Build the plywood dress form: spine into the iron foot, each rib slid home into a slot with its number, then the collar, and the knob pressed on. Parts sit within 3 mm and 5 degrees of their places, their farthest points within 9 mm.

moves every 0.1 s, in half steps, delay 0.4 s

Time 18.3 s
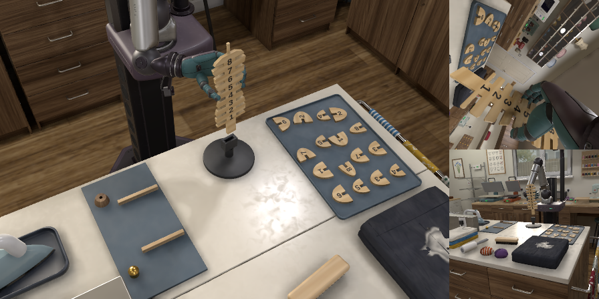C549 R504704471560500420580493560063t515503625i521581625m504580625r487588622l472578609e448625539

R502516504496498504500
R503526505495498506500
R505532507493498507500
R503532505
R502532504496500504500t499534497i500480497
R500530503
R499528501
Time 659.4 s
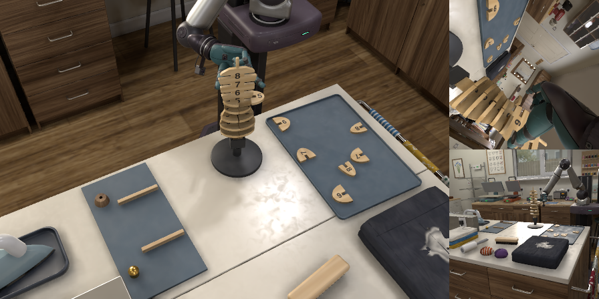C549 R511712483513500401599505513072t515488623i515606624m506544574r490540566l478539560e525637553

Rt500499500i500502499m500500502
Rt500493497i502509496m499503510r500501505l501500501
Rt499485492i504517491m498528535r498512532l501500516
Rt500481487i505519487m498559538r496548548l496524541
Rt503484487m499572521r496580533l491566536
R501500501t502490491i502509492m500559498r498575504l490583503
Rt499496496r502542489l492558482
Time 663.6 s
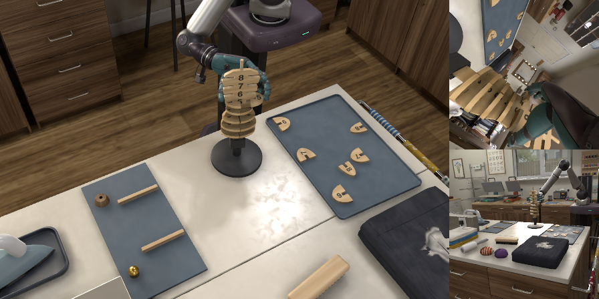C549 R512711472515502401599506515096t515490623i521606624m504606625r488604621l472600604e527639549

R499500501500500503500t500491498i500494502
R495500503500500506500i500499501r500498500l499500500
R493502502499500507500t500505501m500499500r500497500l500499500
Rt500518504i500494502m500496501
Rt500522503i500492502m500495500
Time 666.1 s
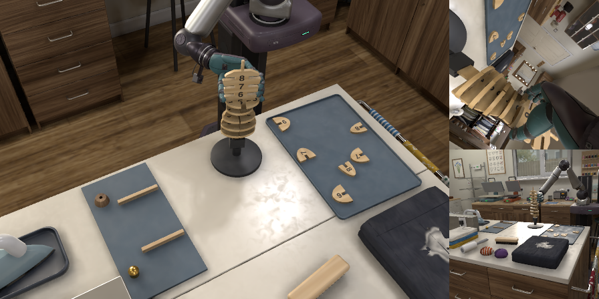C549 R511711472515503401599508515080t516500625i520600626m504589626r488592621l472593608e526639549

R500498503t498508501
R496498504500500503500t498506501i500497501m500498500
R493498505501502501500t498510501i500495502
Rt499520500i500489502m500495499
Rt500533498i500480503m500490499
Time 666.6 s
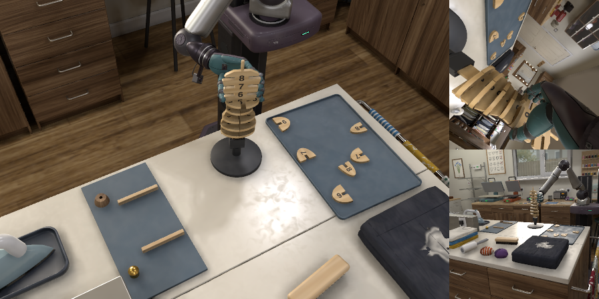C549 R511711472515502401599508515080t516500625i521600626m504590625r488592621l472593608e526639549

Rt500540496i500477503m500488499
Rt499538496m500489499
R497498503499500501500t499535497i500483502m500490499
R496498502t499538496m500488498
Rt499539495m500485498r500494501
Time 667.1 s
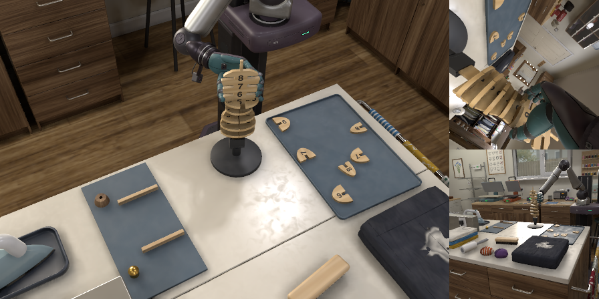C549 R510711472514503401599508514079t516501625i520600626m504590625r488592621l472593608e526639550

R497498503499500501500t499540495i500490501m500484498r500491501
R497496503500500503500t498540494
R496496502
hold
hold
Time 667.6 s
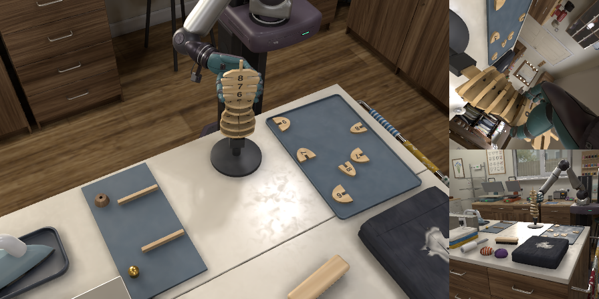C549 R510712472514503401599508514072t517504626i521590628m504591626r488592621l472593608e526639549

R497498503
hold
Rt495540494m501484498r501494500
hold
hold
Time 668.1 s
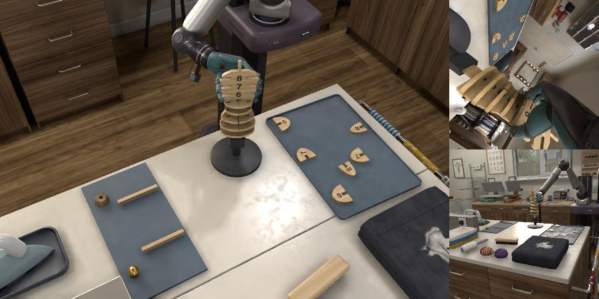C549 R509711472514504401599509514071t518504626i521590628m503591626r488591622l472593608e526639549

Rt496528498i500493501m501488499r500497500
R500496503t499508500i500498500m500497500r499500500
R501496511t500499500i500501500m500501500r500502500l500501500
R498496523t500497500i500504499m500503500r500504500l500503499
R494496546t499494500i500507498m500507500r500506500l500506497
R492498566t498488498i500516495m500515500r499514500l500508496
R501498576500502500500t498489497i500517494m500512499l500507496
R518498578501508496500i500512496m500506499r499508500l500507497
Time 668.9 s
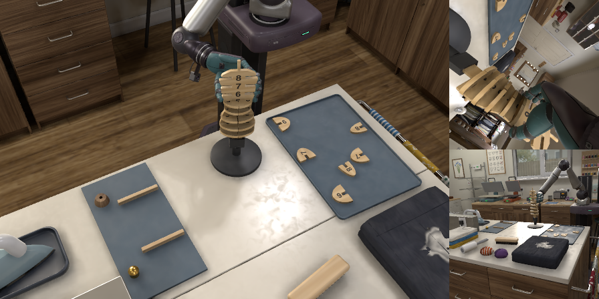C549 R509711473514504401599509514075t518502625i521591628m504592626r489591621l472593608e526639550

R556502569501520490500t499497499i500504499l499506497
R594510554503532484500l499505497
R630522528507544480500
R652532505510550477500
R658544480514552475500
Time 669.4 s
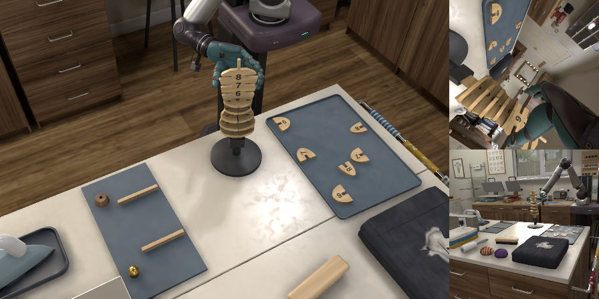C549 R509711485512504401599508512096t516489623i521603625m504606625r488607622l472601604e526636554

R651552461516554476500t500499500i500501500
R643562443520554478500
R635568428522554479500
R629574417523552480500
R622578406523552480500
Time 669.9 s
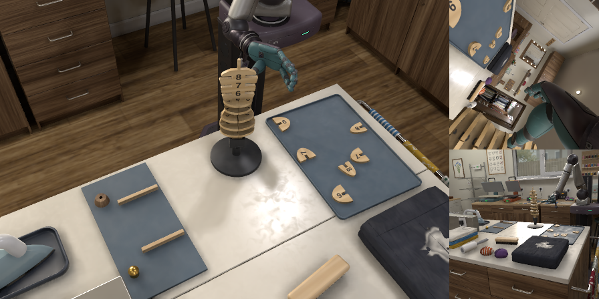C549 R533716487483508402598495483096t515488623i521605624m504606625r487607622l472602604e537629565

R616580397526552480500
R613582392527552479500
R606584388530550479500
R600588386531550480500
R593590384533548481500e578592431
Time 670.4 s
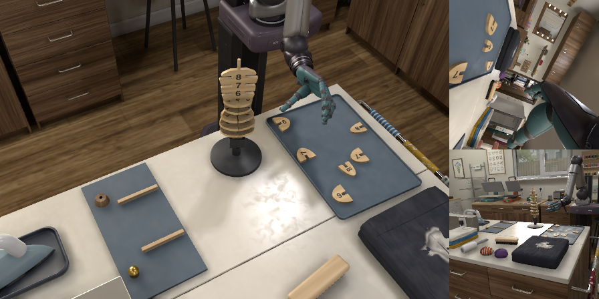C549 R556729471453524415585487449096t515487623i521604625m504606625r487607622l472602604e553633559

R587592388533546481500e567604426
R577590402530538481500
R561584420526532483500
R539568444519522488500
R521550465
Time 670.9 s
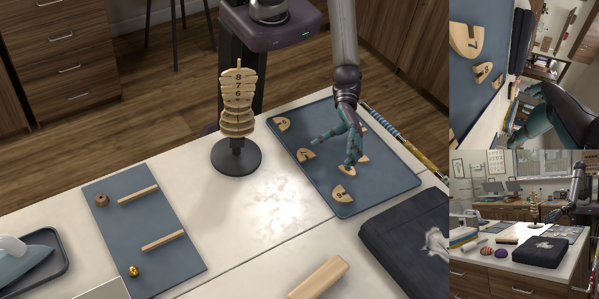C549 R572745453433543439564491423096t515487623i521604625m504606625r487607622l472602604e571646548

R508530483507506495500
hold
hold
hold
hold
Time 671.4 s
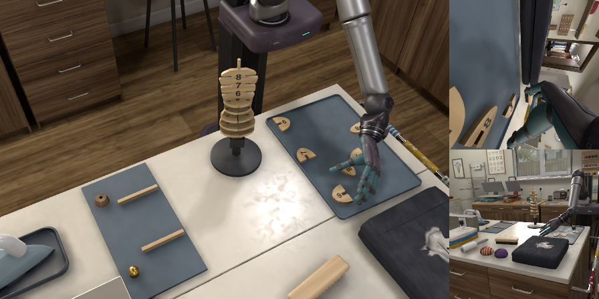C549 R583761439427558463545500411096t515487623i521604625m504606625r487607622l472602604e577663536

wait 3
R497498500
hold
hold
Rm500499500
Ri499501499m500488501r500493501l500502499
Ri497501499m500457488r500466498l501485505
Ri495502499m501443464r502439474l504454499
Rm502458455r502447452l507439473
Rm502482467r504473453l506458453
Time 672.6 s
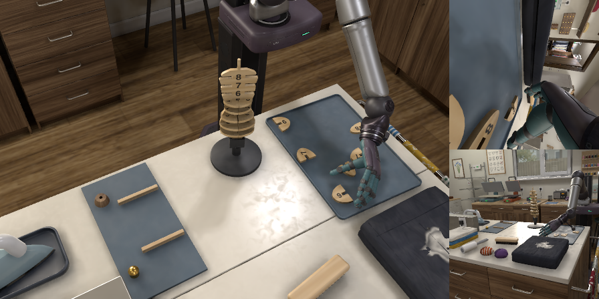C549 R583762438428559464545501411096t515487623i521604625m504606625r487607622l472602604e577665535

Rm501496487l503485463
Rm500498493l500500482
Rm500500496r500500498l500501495
Rt500511502i500490502m500500497r500500496l500501497
Rt500512502i500489502
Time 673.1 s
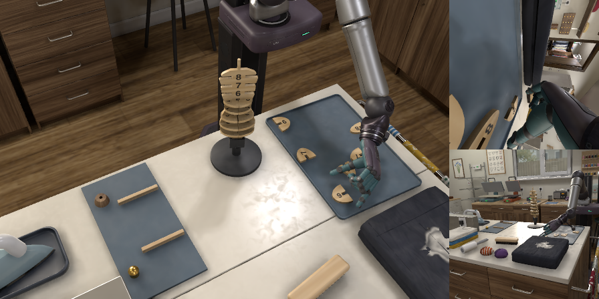C549 R583762438428559464545501411073t515487623i516605624m506545581r490540578l479538579e577665535

Rt500514501i500486501
Rt500502500i500497500m500500499
Rt500500499i500499499
Rt500502500i500498500
Rt500504500
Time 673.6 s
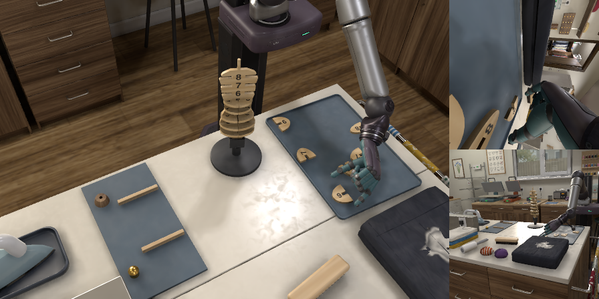C549 R583762438428559464545501411059t515496625i515597626m506544575r490540567l479539560e577665535

Rt500502500i500497500
Rt500505500i500494500m500500499r500501499l500500499
Rt500501500i500499500m500500501r500501500
Ri500502500m500500501l501500500
Rr500500501
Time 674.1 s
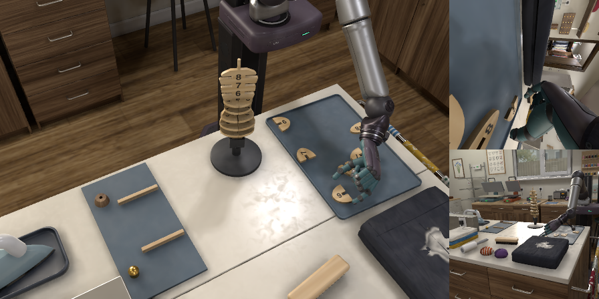C549 R583762438428559464545501411049t515502625i516590626m506544574r490540566l478539560e577665535

hold
hold
R499502501
R499508501
R499516501
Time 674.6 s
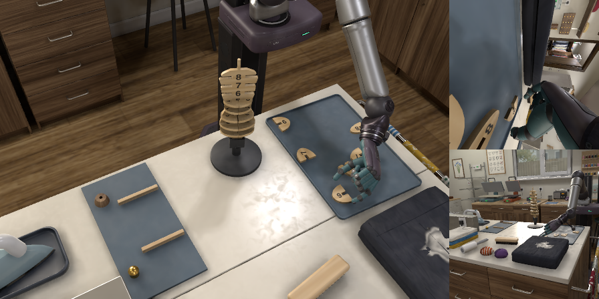C549 R583762438428559464545501411047t515504625i515589626m506544574r490540566l479539560e577665535

R499526501
R499532501
R499530501
R499522501
R499512501
hold
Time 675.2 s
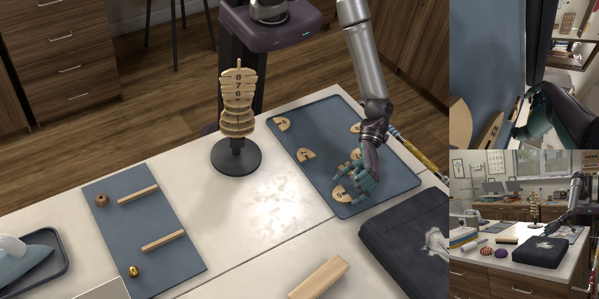C549 R583765438428559464545501411047t515504625i515589626m506544574r490540566l479539560e578666534

R499508501500498500500t501504500i501495500m500500499r500500499l500500499
Rt501509500i501490500m500500497r500500497l500500498
Rt502512500i502488500l500500497
R497506503500500500500t503512500i502487500m500500497r500500497
Rt503511499i502488499m500500497r500500497l501500497
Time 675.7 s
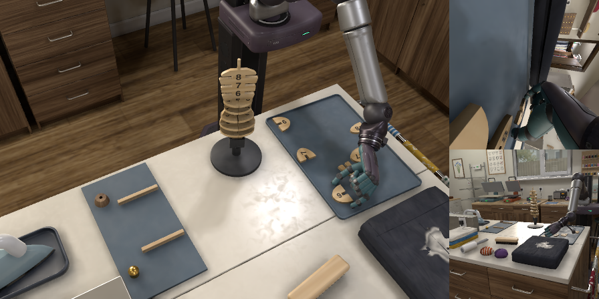C549 R583768438428559464545500411047t513504624i514589625m506544574r490540566l479539560e579669533

R495506503t503511499i502488499m500500497
Ri502487499m500500497r500500497l501501498
Rt503511499m500500497l500500498
Ri503487499m500500497r499500497l500500498
hold
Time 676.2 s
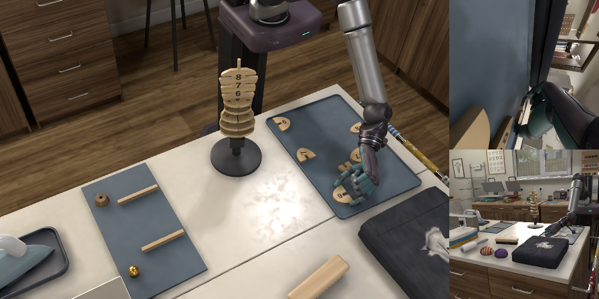C549 R584768438428558463545499411035t512513624i514582625m506544570r491540562l479539555e579669533

R495500503m500500497r500501498l500501498
R495492503
R496480507
R498466511500502500500m500501499r499501499l500501499
R502454528499508499500
R506452556497516500500
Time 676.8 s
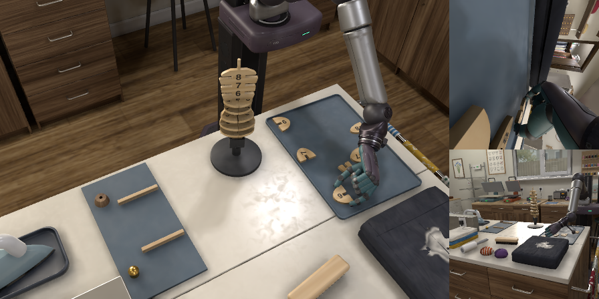C549 R584768438428558463546499411034t513513624i514582625m506544565r490540558l479540552e579669533

R509458589494526500500i500487499r500502499l500501500
R515462618494538500500
R516472641494548500500
R517486655499554499500
R517502661503552500500
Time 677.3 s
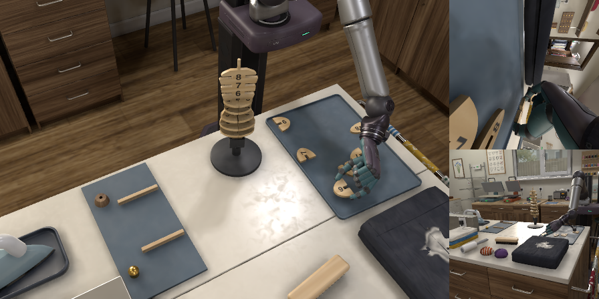C549 R584763442427558465543499410035t514513624i516581625m506545563r490542556l478541551e578664536

R519518662506546500500
R518526651506538500500
R516528632504530501500
R511528607504522501500
R508526575503516503500
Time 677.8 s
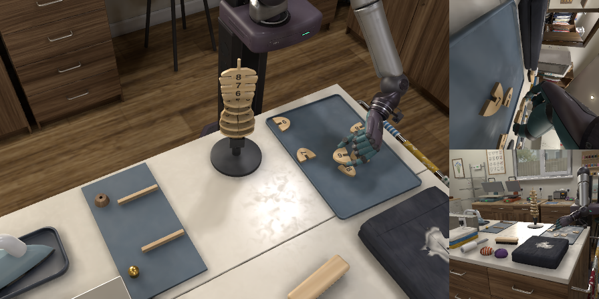C549 R587758467420558485516496401035t514513624i515580625m506545563r490543556l478542551e584658544

R504524547
R500522524
R499518510t500512499
R499516504
R499512501
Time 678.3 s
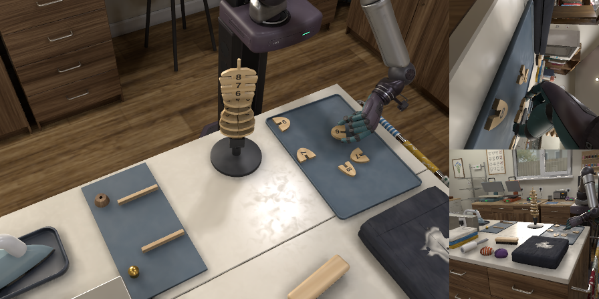C549 R590763490419558501498499400035t514513624i515580625m506545563r490543556l478542551e589659549

hold
hold
R497502500
Re504500504
hold
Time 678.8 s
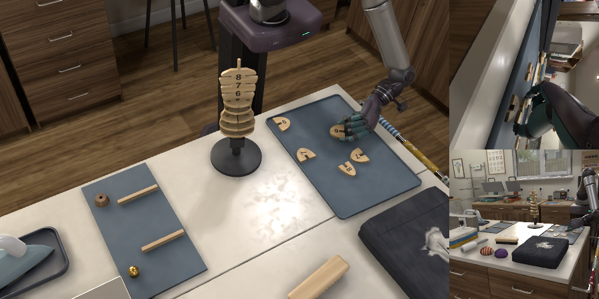C549 R591767495418558504495499400035t514513624i515580625m506545563r490543556l478542551e591661548

hold
hold
hold
Rt500507500i501493500
Rt500501500i500499500
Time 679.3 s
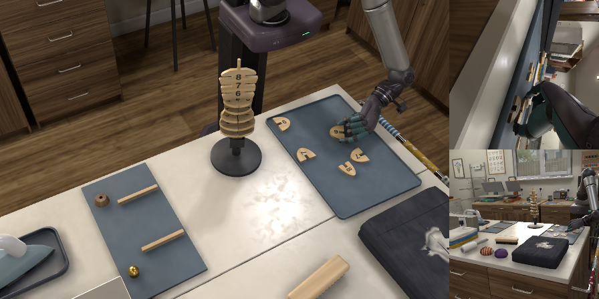C549 R591768495418558504495499400035t514513624i515580625m506545563r490543556l478542551e592662548

Rt500498500i500502500
Rt500496500i500504500
Rt500491500i500509500m500499502r500499502l500499501
Rt501492500i500509500m500499506r500498504l500498504
Rt501495500i500505500r500497505l501498506
Rm500500506r500499506l500499504
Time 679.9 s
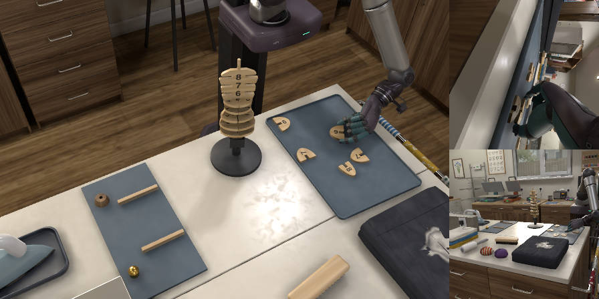C549 R591768495418558504495499400037t514511624i515582626m506545563r490543556l478542551e592662548

Rm500500506l500500502
R497498500r500500504l500500502
R497496500m500500503r500500502
R497494500r500500502
R497490500l501500501
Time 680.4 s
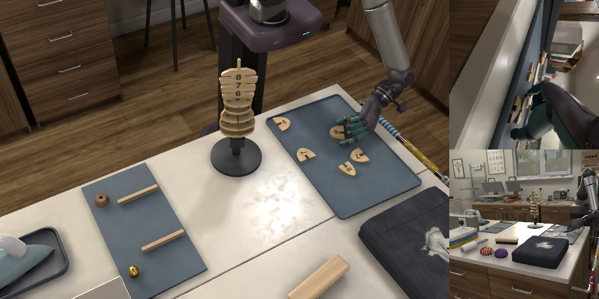C549 R591768495418558504495499400050t514502624i515591626m506544570r490541562l478540556e592662548

R497482503
R497472503500498497500t501502500l501499501
R497460503500494497500t501507500i501495500m500500498r500500499l500499500
R497456503500484497500t500501500i501500500m500501500r500499500l500500501
R496460504500470497500t500505500i500495500m500500499r500500499l500500499
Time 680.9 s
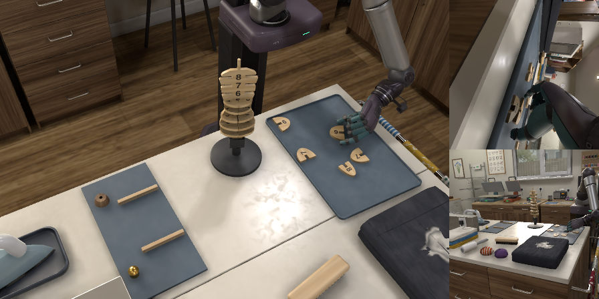C549 R591767495418558504495499400050t515502624i515591626m506543574r490541566l478540558e592661549

R495468506498456496500t500498500i500501500m500500501r500500501l500500501
R493476507498440496500
R492480509498430496500
R491486510498424496500
R492488512500420497500
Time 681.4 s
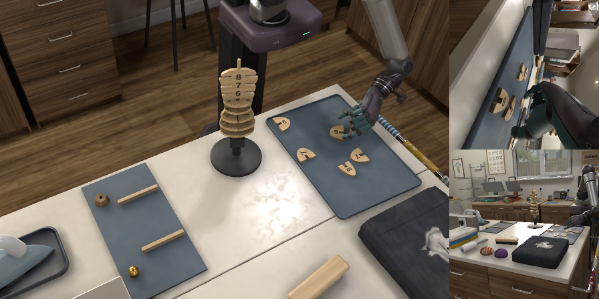C549 R591760495419559496504499400043t515507624i515587626m506544573r490540565l479539559e588655552

R491492513501420496500
R489494512503418497500
R489496512501418499500
R488498511503418500500
R489498512501418501500
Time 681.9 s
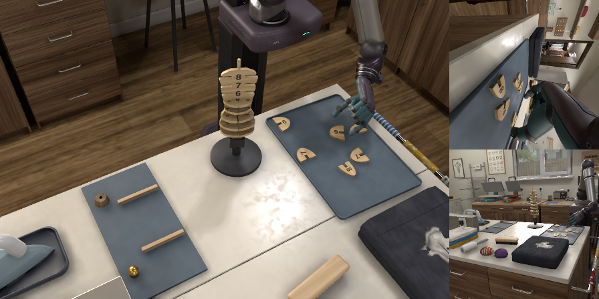C549 R590757494431560460548497413047t515505624i515589626m506544574r490540567l478539560e581644559

R489500509501418501500
R489500509500418500500
R489500506500416500500
R489498506500416500500
R488498505500416500500
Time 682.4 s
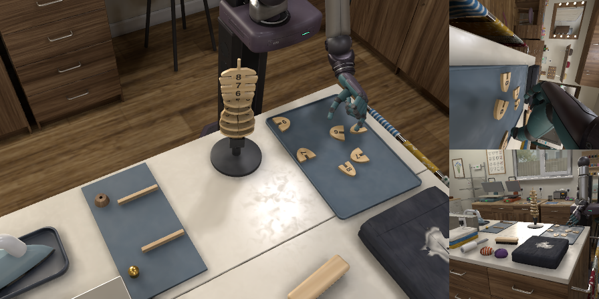C549 R589756495461561431586498449047t515505624i515589626m506544574r490540567l478539560e570638560

R487498502497418500500
R486500501497418500500
R486500498497416500500
R484500497497416500500
R486500495497416500500
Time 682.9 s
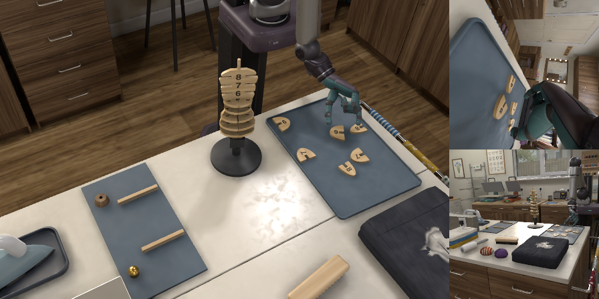C549 R589756495502561421600498501047t515505624i515589626m506544574r490540567l478539560e554637553

R486502495497418500500
R486504495499418501500
R486506495499418501500
R486506495499416501500
R488508495500418500500
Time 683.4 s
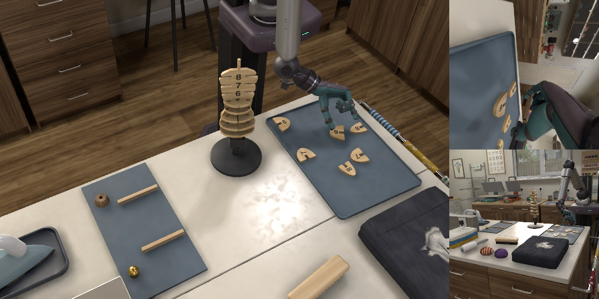C549 R589756495542559431585499552047t515505624i515589626m506544574r490540567l478539560e543640546

R490510493500418500500
R493514493500424500500
R493518493500432500500
R496522496501446501500
R497526497501462501500
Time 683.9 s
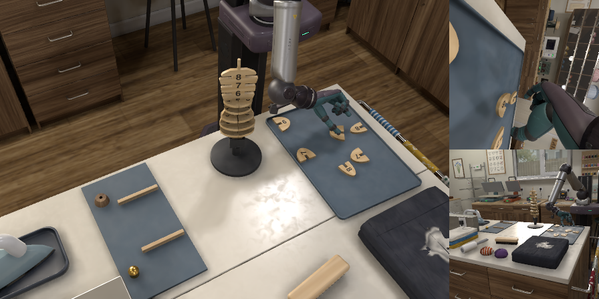C549 R588757495572558462546500589047t515505624i515589626m506544574r490540567l478539560e542649537

R497524500500478500500
R499516501500488500500
hold
hold
hold
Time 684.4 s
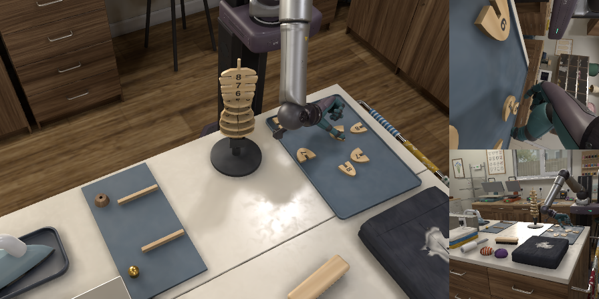C549 R588761495581559493509499600047t515505624i515589626m506544574r490540567l478539560e545660528

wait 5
R501504501
R503512503500502500500
R503524503500504500500
R504532504499506501500
R502532504
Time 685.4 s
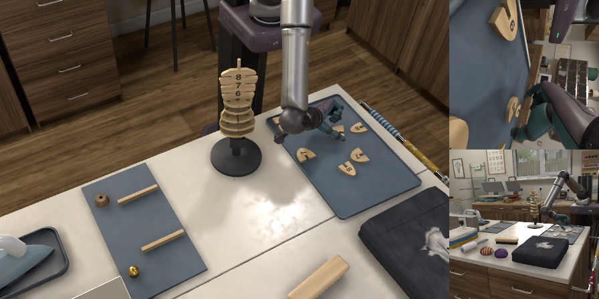C549 R588762495581559496505500600047t515505624i515589626m506544574r490540567l478539560e546663526

R502526504497504500500
hold
hold
R501506501t501503500i501498500r500500499l501500499
Rt502508500i502493500m500500498r500500497l501500498
